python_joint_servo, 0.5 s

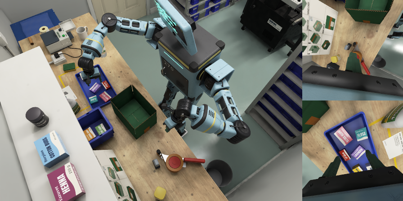R joints 122 41 -125 81 111 -76 -39, 529 -321 173, -1 0 -100, 94 -34 -1, 77. L joints 102 66 -65 122 92 -97 -35, 405 298 308, 34 -9 -94, -94 0 -34, 0. Torso joints 514. Base. Camera 722 586 1398, -29 -39 -87, -78 63 -2
right.servo_j([2.137, 0.720, -2.181, 1.408, 1.946, -1.321, -0.676])
right.gripper.move(0.077)
left.servo_j([1.778, 1.152, -1.141, 2.129, 1.609, -1.695, -0.608])
left.gripper.move(0.000)
torso.move(0.514)
base.move(0.000, 0.000, 0.000)

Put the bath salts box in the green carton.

right.servo_j([1.993, 0.666, -2.172, 1.522, 1.833, -1.163, -0.917])
left.servo_j([1.778, 1.152, -1.141, 2.130, 1.610, -1.696, -0.607])
